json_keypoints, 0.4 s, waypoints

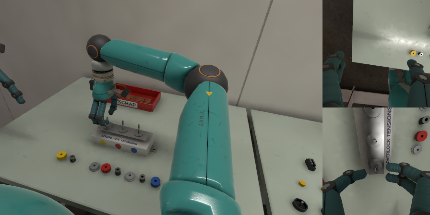R 514 27 89, 0 1 -100, -99 11 1, 35, tips 0 -27 129, 12 26 131, -12 25 131. L 431 318 180, 0 0 -100, 0 -100 0, 126, tips 0 75 145, 12 -74 147, -12 -74 147. Base. Camera 27 -204 482, 83 9 -55, 15 -99 6
{"right": {"points": [514.1, 25.7, 208.6, 541.1, 24.2, 88.5, 486.1, 30.4, 88.8], "thumb": [0.0, -26.9, 129.4], "index": [11.5, 25.7, 130.9], "middle": [-11.5, 25.2, 130.9]}, "left": {"points": [430.7, 318.3, 300.3, 430.5, 245.2, 180.3, 430.5, 391.3, 180.3], "thumb": [0.0, 75.1, 145.4], "index": [11.5, -74.0, 146.5], "middle": [-11.5, -74.0, 146.5]}, "base": [0.0, 0.0, 0.000]}

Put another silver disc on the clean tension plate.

{"right": {"points": [469.6, 24.3, 230.8, 496.5, 22.4, 110.6, 441.6, 29.1, 110.9], "thumb": [0.0, -27.3, 129.5], "index": [11.5, 25.9, 130.8], "middle": [-11.5, 25.4, 130.8]}, "left": {"points": [430.5, 318.3, 300.4, 430.4, 245.3, 180.4, 430.4, 391.4, 180.4]}}
